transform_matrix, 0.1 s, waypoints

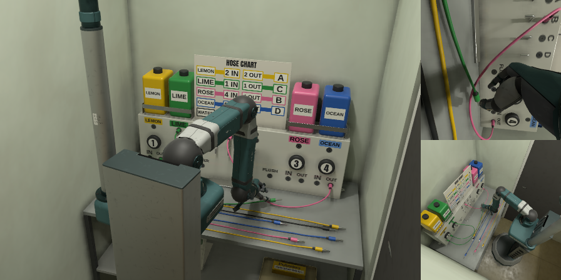R 618 -86 64, 54 -54 -65, 82 52 25, 19, tips 15 23 124, 15 71 126, 6 43 74. Base. Camera -812 -524 1072, 80 40 -45, 45 -89 1
matrix: -0.208 0.816 0.539 0.618 0.662 0.523 -0.537 -0.086 -0.721 0.245 -0.649 0.064; gripper: 0.019; thumb: 0.015 0.023 0.124; index: 0.015 0.071 0.126; middle: 0.006 0.043 0.074
base: 0.000 0.000 0.000

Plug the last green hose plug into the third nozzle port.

matrix: -0.209 0.815 0.540 0.624 0.657 0.526 -0.540 -0.093 -0.724 0.242 -0.646 0.050; gripper: 0.010; thumb: 0.015 0.028 0.124; index: 0.016 0.066 0.125
base: 0.000 0.000 -0.001
